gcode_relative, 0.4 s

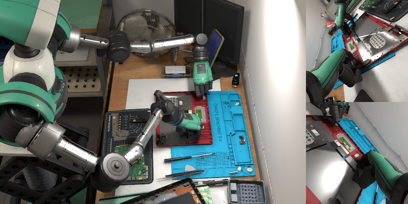R 545 38 8, 1 1 -100, 96 29 1, 1, tips 18 35 106, 18 59 108, 7 44 74, -10 40 66, -21 39 60. L 601 262 15, 3 2 -100, 4 100 2, 8, tips 18 -30 107, 18 -63 108, 7 -43 74, -10 -40 66, -22 -39 60. Base. Camera 446 -1099 1246, -2 73 -68, 100 -3 -6

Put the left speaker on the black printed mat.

T1 G91 G1 X0.0 Y0.0 Z0.0 A0.0 B0.0 C0.0 S2.4
T2 G91 G1 X0.3 Y-0.2 Z-1.3 A0.0 B0.0 C0.0 S8.3
